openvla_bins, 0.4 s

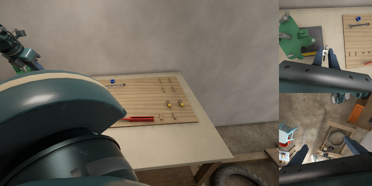R 489 276 -35, 0 76 64, -58 -52 62, 110. L -453 -105 620, 9 43 90, 98 13 -16, 17. Base. Head 54 40. Camera 556, 0 -76 -64

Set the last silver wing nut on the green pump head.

128 128 128 128 128 128 255 57 120 113 127 108 111 24 128 128 128 128 128
